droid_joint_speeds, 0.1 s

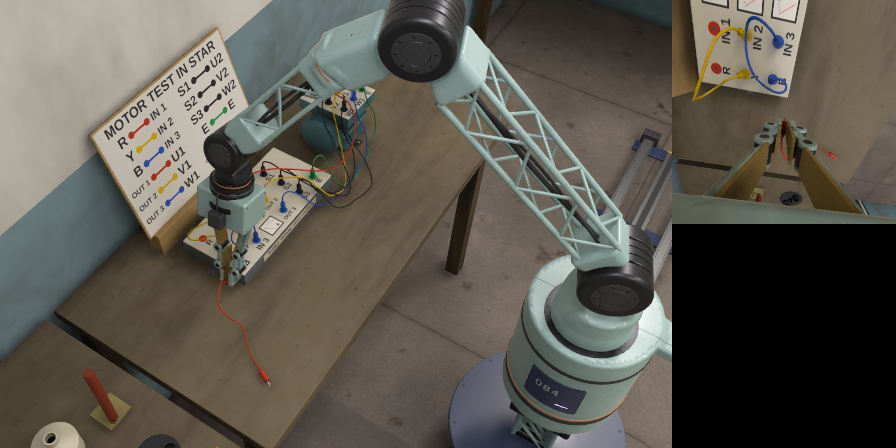R joints 70 36 103 21 39 -90, 372 -707 909, 23 2 -97, -6 100 1, 9. Torso joints 41. Base. Camera 1029 17 2281, -51 -35 -78, -55 83 -1

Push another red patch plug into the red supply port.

[0.42, 0.30, -0.39, 1.07, 0.61, -1.32, 1.00, 0.000, 0.000, 0.000, 0.00]
